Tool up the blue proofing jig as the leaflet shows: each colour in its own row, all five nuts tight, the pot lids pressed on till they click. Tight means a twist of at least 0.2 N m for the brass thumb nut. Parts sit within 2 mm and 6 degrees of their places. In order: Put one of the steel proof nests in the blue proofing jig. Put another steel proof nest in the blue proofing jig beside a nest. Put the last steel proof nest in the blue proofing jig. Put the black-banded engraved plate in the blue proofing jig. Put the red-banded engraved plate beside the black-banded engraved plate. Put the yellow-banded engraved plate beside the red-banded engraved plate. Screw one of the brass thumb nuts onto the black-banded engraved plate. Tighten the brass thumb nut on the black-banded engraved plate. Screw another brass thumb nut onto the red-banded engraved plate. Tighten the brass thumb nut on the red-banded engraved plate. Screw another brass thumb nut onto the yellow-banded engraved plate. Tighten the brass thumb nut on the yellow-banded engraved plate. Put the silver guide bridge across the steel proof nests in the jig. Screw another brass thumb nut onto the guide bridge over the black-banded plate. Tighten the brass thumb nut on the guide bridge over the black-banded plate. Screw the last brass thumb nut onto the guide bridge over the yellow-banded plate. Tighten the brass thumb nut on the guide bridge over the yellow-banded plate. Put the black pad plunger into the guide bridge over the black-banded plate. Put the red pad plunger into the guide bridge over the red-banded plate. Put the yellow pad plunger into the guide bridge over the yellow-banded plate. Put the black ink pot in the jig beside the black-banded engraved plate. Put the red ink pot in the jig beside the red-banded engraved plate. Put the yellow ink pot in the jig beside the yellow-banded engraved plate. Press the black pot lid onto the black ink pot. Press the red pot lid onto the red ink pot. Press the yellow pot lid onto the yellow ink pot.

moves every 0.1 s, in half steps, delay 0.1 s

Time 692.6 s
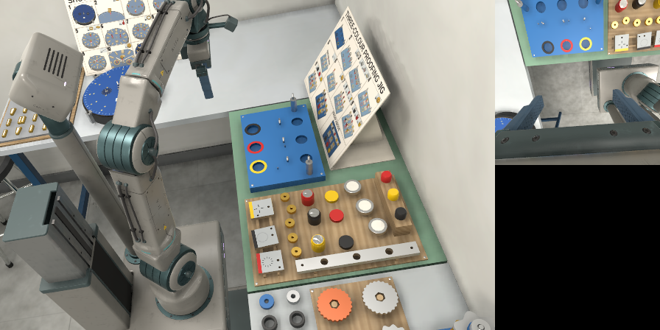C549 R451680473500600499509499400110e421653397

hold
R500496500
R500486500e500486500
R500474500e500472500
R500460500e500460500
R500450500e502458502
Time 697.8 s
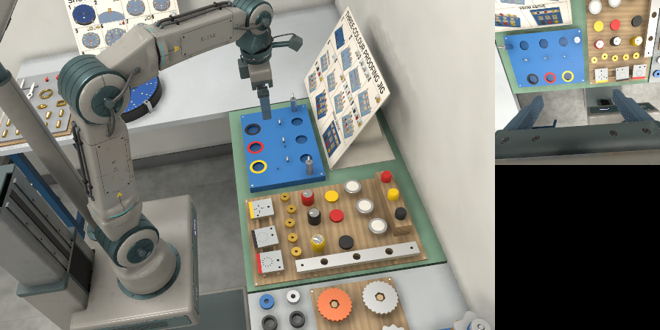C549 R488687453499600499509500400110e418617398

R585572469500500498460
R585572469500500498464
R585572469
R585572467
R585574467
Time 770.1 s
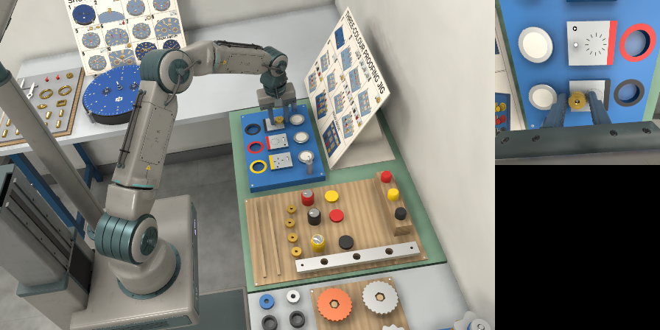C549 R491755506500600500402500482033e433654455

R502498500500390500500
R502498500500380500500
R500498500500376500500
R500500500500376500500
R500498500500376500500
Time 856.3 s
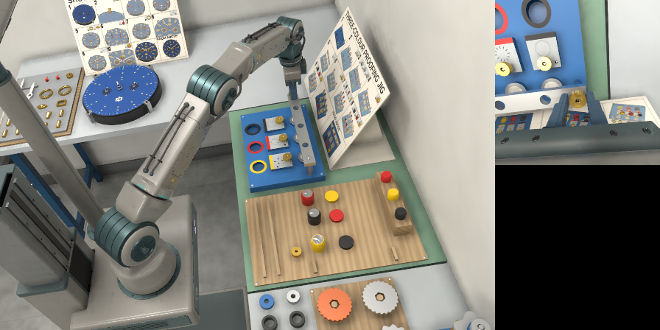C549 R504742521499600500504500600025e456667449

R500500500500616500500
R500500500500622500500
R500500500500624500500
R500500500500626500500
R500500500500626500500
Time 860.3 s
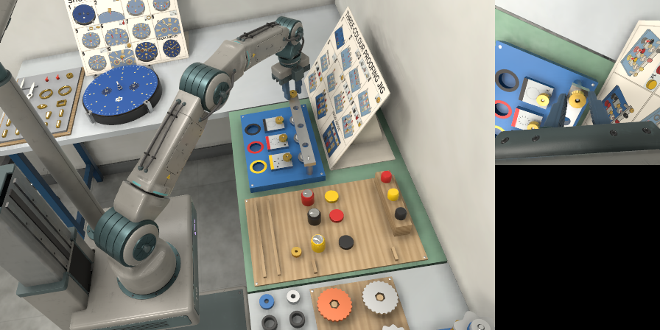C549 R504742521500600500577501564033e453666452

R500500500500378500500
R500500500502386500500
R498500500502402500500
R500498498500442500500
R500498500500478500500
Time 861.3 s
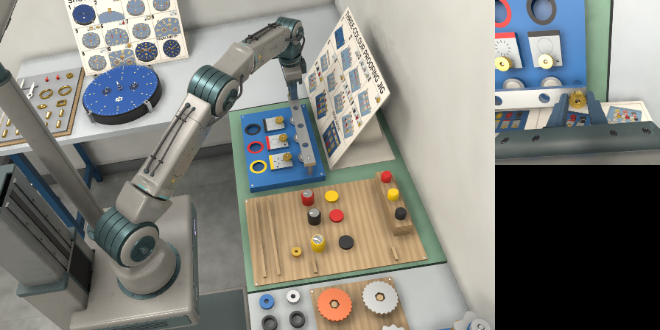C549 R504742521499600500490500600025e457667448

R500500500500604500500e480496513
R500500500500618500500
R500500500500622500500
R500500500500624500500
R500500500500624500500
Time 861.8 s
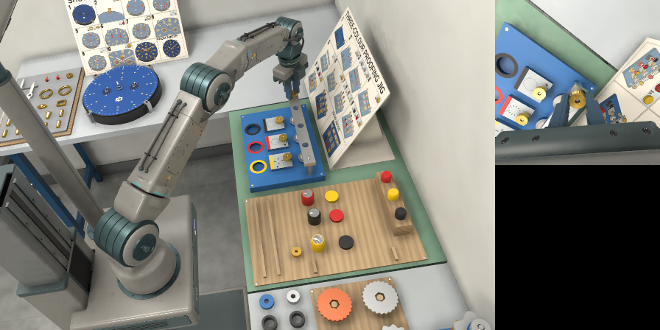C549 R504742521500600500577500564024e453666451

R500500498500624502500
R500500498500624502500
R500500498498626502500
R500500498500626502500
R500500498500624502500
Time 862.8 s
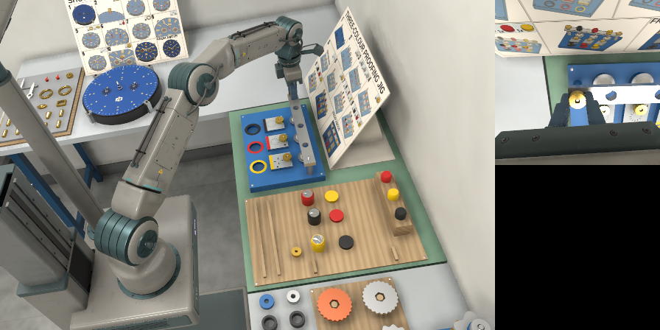C549 R504742521500600500503500400024e445667457

R500500498500626500500
R500500498500624502500
R500500498500622502500
R500500498500614500500
R500500498500598500500e486510514
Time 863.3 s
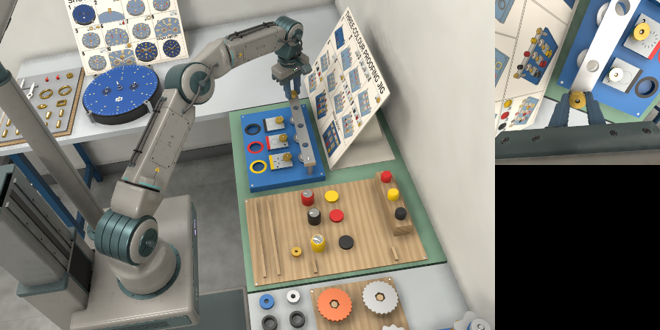C549 R504742521500600500412500452024e442669460

R500500498500558500500
R500500498498516500510
R500500498498462500509
R500500498500416500500
R500500500500390500500
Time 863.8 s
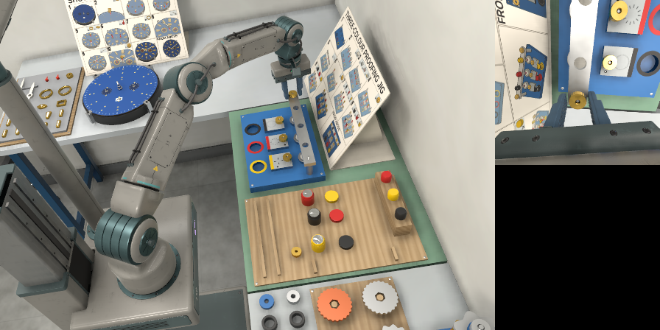C549 R504742521500600499405500468033e440671462

R500500500500380500500
R500500500500376500500
R500498498500374500500
R500498500500376500500
R500500500500376500500
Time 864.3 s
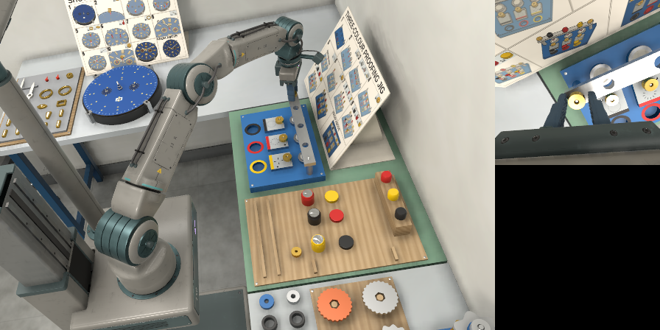C549 R504742521500600499485499401033e444668458

R500500500500376500500
R500500500500376500500
R500498502500376500500e511498491
R500498500500376500500
R498498500500374500500
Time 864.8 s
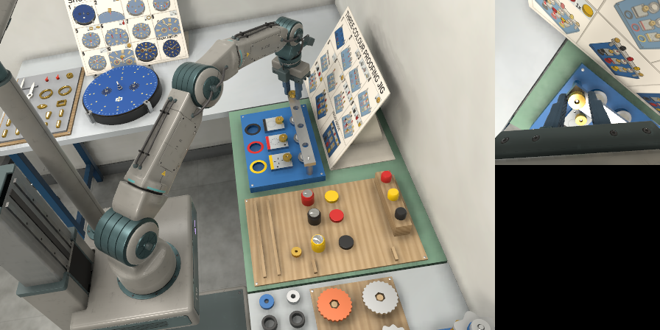C549 R504742521500600500582500443033e448667455

R500500498500374500500
R500500500500376500500
R500500500500376500500
R500500500500376500500
R500500498500376500500
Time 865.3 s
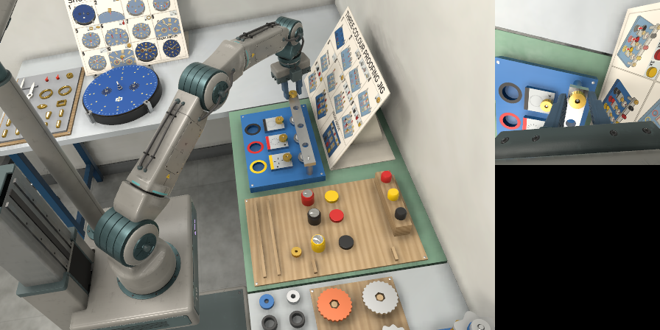C549 R504742521500600500587500549033e452666452

R500500500500376500500
R498498500502376500500e511500491
R500500500502376500500
R498500500500376500500
R500500498500382498500
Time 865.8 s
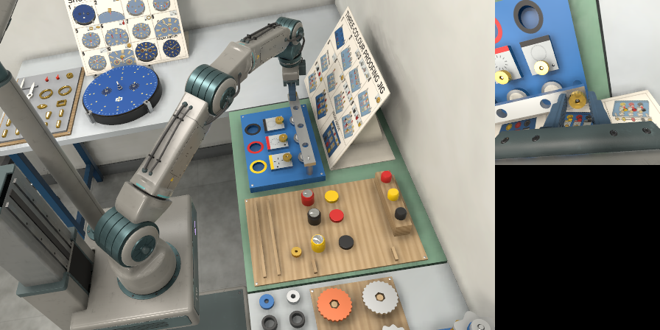C549 R504742521499600500494500600033e456667449

R500500498500396498500
R500498500502436500500
R500500500500476500500
R500500500500496500500
hold
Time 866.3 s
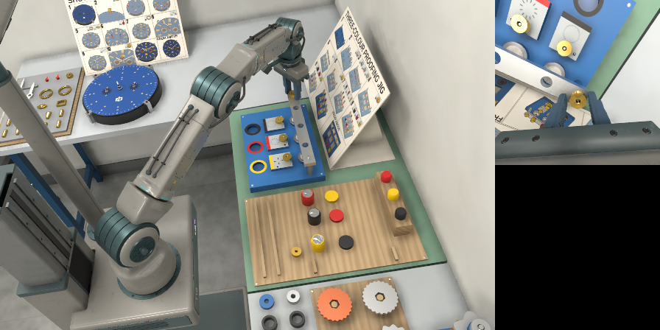C549 R504742521500600500438500579033e459667447

hold
R500500500500544500467
R500500500500586500500
R500500500500612500500
R500500500500620500500
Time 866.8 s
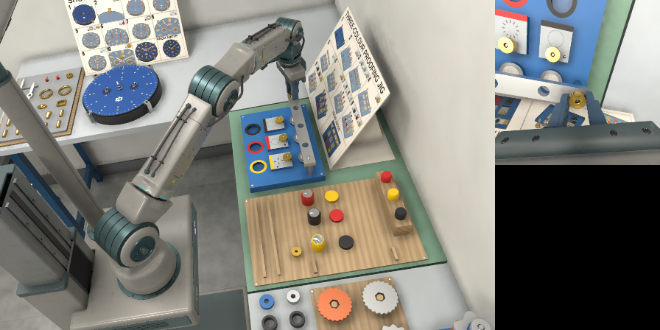C549 R504742521500600500473500596026e458667448

R500500500500624500500
R500500500500624502500
R500500498500624502500
R500500498500626500500
R500500498498626500500
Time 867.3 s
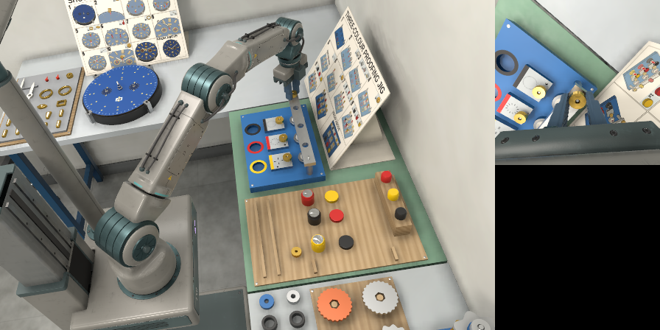C549 R504742521500600500574500567026e454666451

R500500498500624502500e479502517
R500500498500624502500
R500500498498624502500
R500500498498624502500
R500500498498624502500
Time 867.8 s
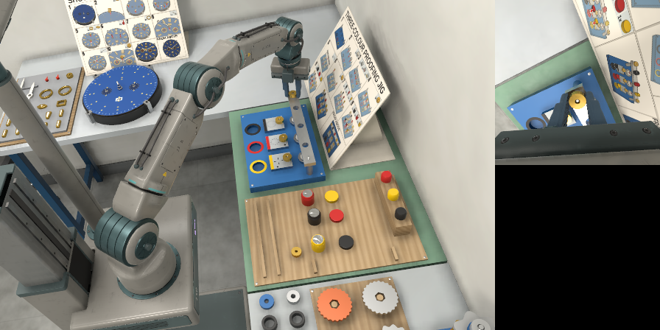C549 R504742521500600500593500463026e449666454

R500500498500626500500
R500500498500626500500
R500500498500624500500
R500500498500624500500
R500500498500624500500
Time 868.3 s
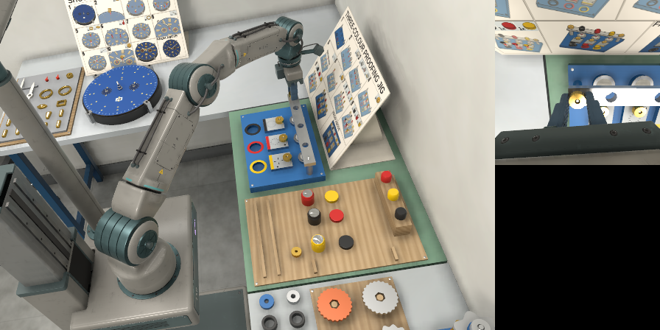C549 R504742521500600500507500400026e445668457

R500500498500624500500
R500500498500624500500e482510516
R500500498500624500500
R500500498500618500500
R500500498500604500500
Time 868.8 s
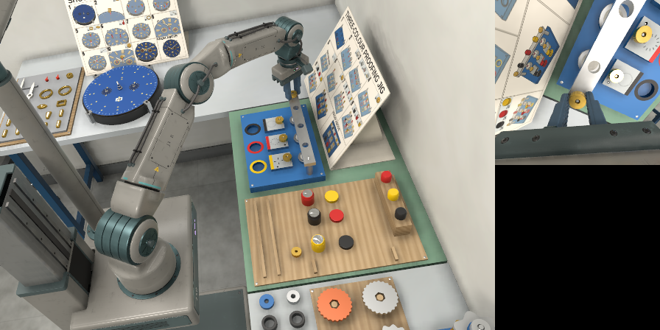C549 R504742521500600500414500449026e441670460

R500500498500566500500
hold
hold
hold
R500500500500540500500
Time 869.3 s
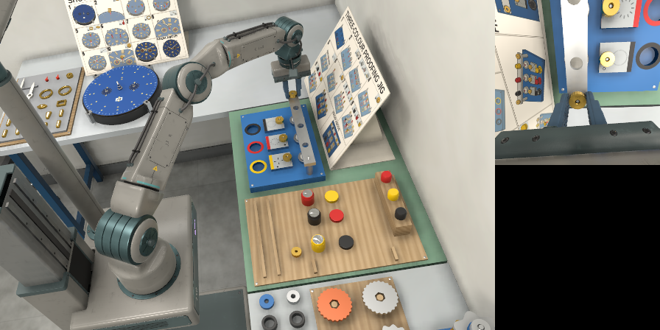C549 R504742521500600500401500485026e440670462

R500500500500574500500
R500500500500560500500
hold
hold
hold
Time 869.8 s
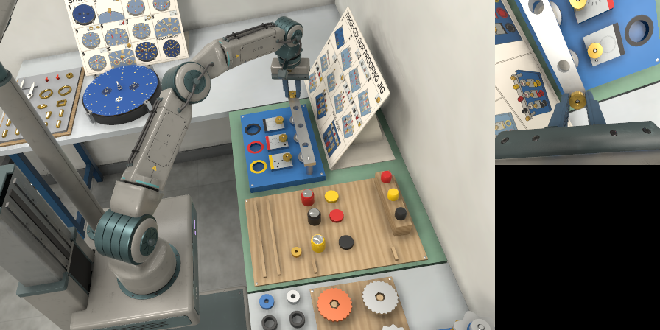C549 R504742521500600500402500520024e439671462

R500500500500540500500
R500500500500572500500
R500500500500560500500
hold
hold
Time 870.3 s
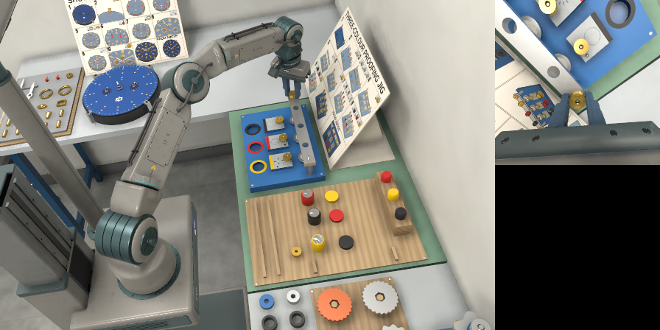C549 R504742521500600500414500551024e438672463

hold
R500500500500504500510
R500500500500504500509
hold
R500498498
hold
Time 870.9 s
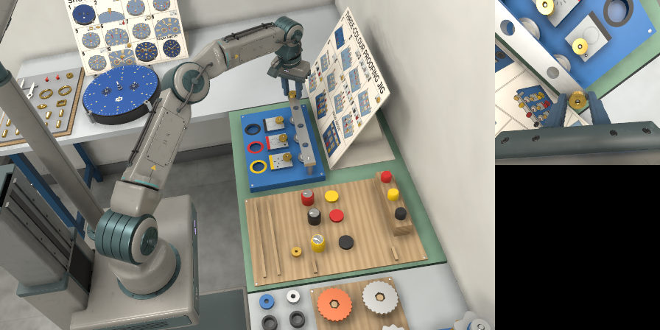C549 R504742521500600500415500553033e438672463

hold
R500500500
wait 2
R501470496500496500500
R500444484500490500500
R497450447500464500500
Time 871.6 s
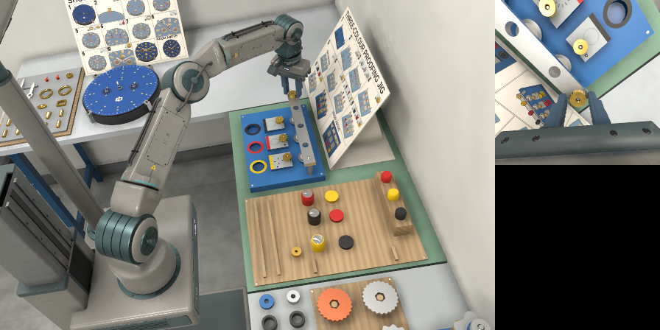C549 R504738521500600500414500552033e438671463

R494480410500438500500e462418467
R493500390500424500500
R493506386500422500500
R493508386498420500500
R493506386498420500500
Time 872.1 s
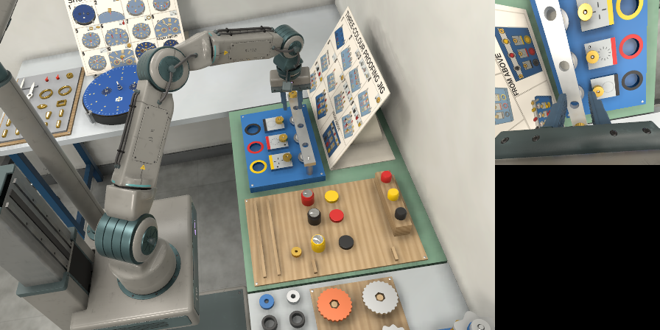C549 R503735496500600500400500497033e431651453

R491506388498420502500
R493506386500420502500
R493506388500420500500
R493506388500420500503
R493506388500420500500
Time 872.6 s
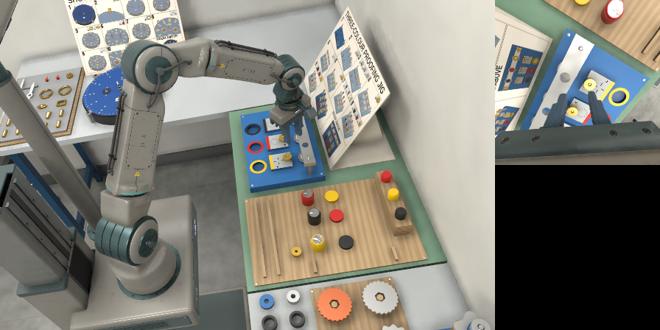C549 R500737467500600500427500432034e431635435

R495506386498422500500
R493506386498422500500
R493506388500422500500
R493508390500424500500
R495512388498428500500
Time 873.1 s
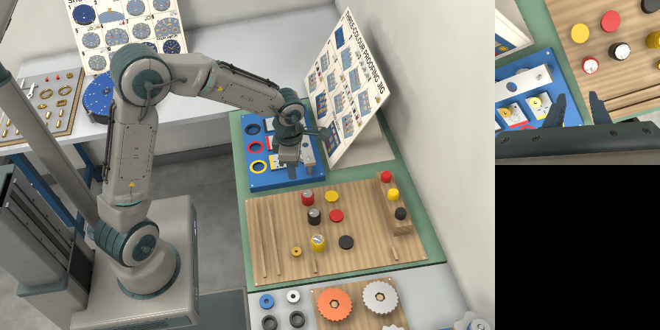C549 R498739438500600500489500401036e433626416

R495518390498438500500e504486456
R495522390500450500500
R492528392500462500500
R492534394498474500500
R495538402498484500500
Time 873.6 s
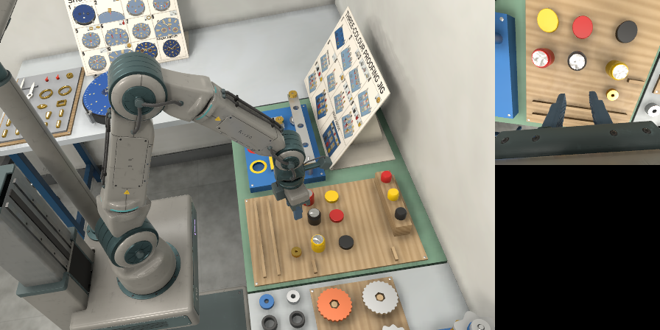C549 R496744410500600500535500406036e434622403

R496538413
R495530433
R496522455
R499510478
hold
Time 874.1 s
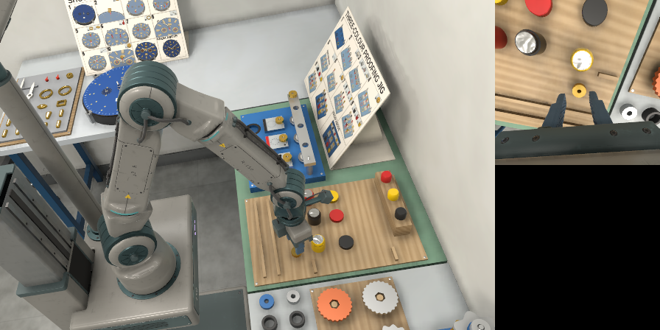C549 R495752392500600500539500408036e440624397

hold
hold
R500522500
R500542500
R500546500
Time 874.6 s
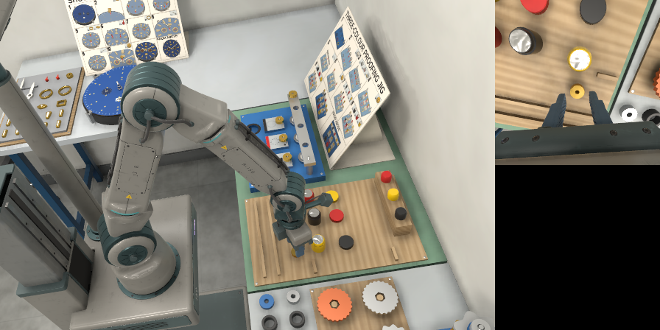C549 R495755391500600500539500408036e442624397

R502534500
R500518500500500500500
hold
hold
R500500500500500500464
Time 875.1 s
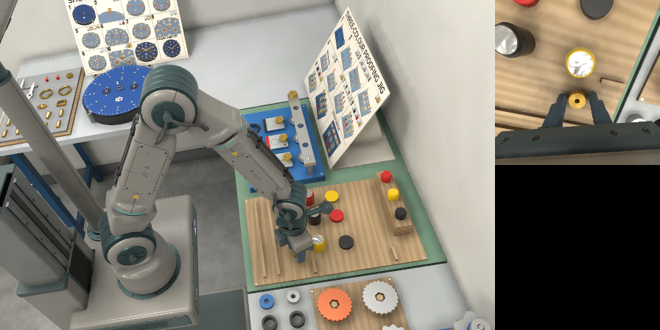C549 R495761392500600500539500408036e448628398

hold
R500500500
hold
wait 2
R499468504500496500500
R503440510500486500500
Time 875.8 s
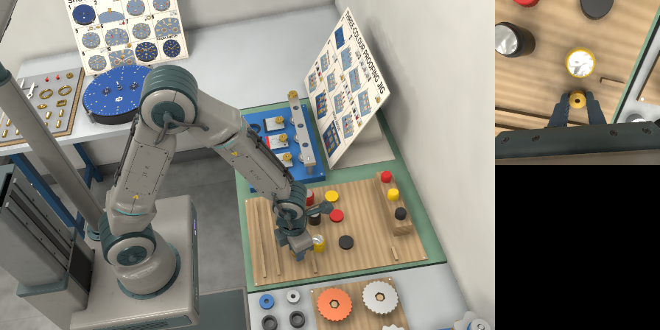C549 R495761392500600499540500408026e448628398

R506436529500456500500
R512456548500428500500
R516468561500412500500
R513470564500408500500
R514472562500408500500e493500507
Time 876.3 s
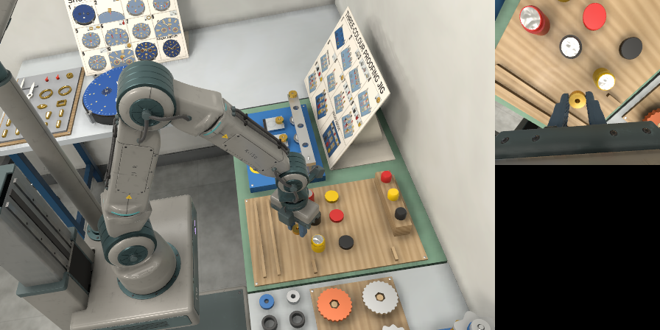C549 R498748402500600500581500441026e439623397

R514474562500408500500
R513474564500408500500
R516472563500408500500
R516474563502408500500
R514474562502410500500
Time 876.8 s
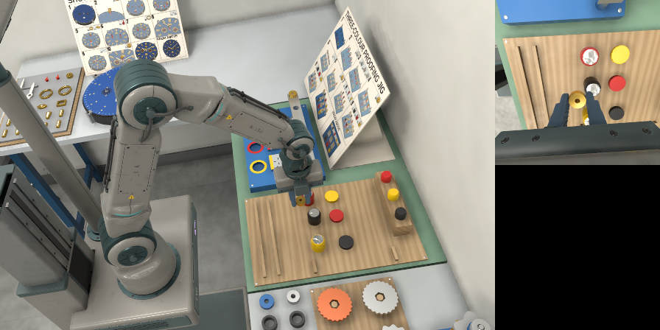C549 R501741419500600500598500521026e439623398

R514474562500410500500
R513474564500408500500
R516478573500408500500
R519484581502412498500
R520496590502428498500
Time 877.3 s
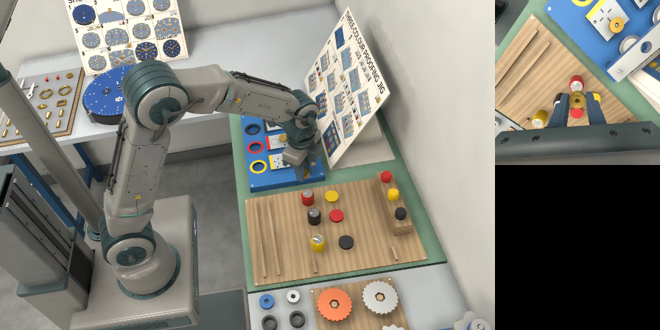C549 R505735436499600500551501586026e442625399

R518506587500446500500
R515512569500468500500e529526536
R510512546
R505508523
hold
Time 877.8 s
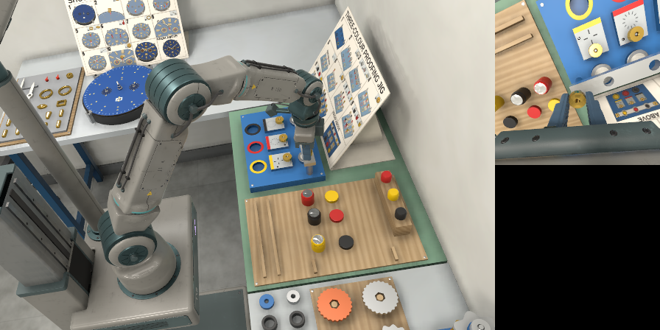C549 R510736454499600500520500598026e450631407

hold
hold
hold
R500506498500498500500
R500510498
R500514500500500500500
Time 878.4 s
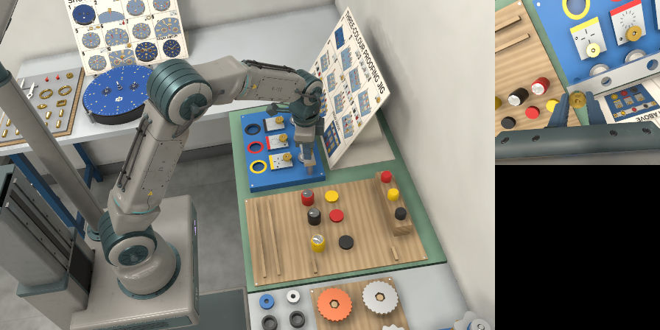C549 R510737454500600500519500598026e451632407

R500514500
R500516500
R500516500
R500512500
hold
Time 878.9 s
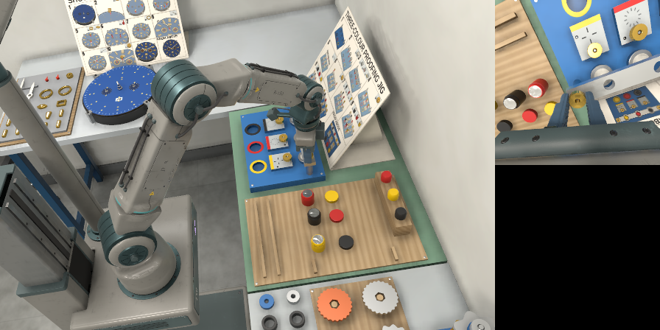C549 R510741454500600500519500598026e452633408

hold
R500504500500538500500
R500504500500578500500
R500504500500606500500
R500504500502618502500
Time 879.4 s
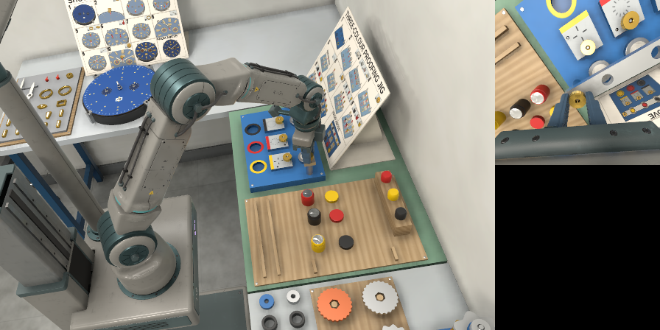C549 R510741454500600500544500590025e451633410

R500504500502626502500
R500504500500626500500e479500534
R500504500500626500500
R500504500500626502500
R500504500500626502500
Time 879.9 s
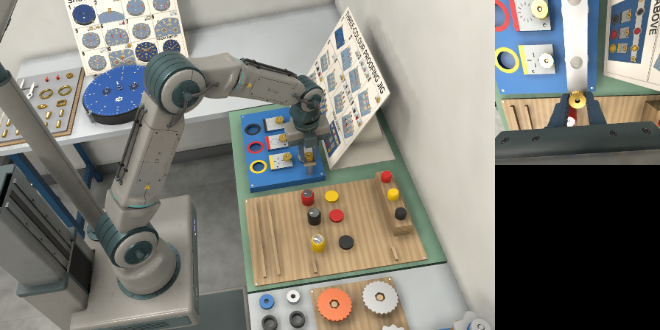C549 R510741454500600500600500503025e447633417

R500504500500626502500
R500504500500626502500e481508536
R500504500500626502500
R500504500500626502500
R500504498500628502500
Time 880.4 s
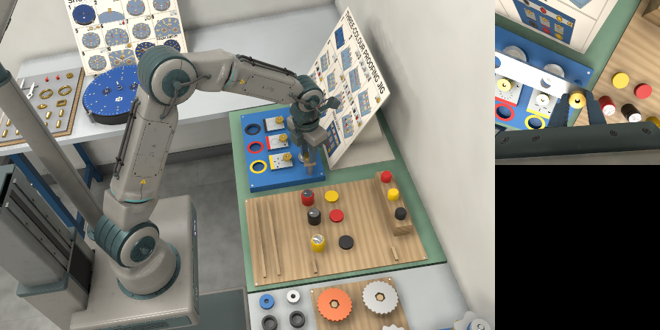C549 R510741454500600500547500412025e442634425

R500504498500628500500
R500504498500626500500
R500504498500626502500e480516540
R500504498500626502500
R500504498500626500500
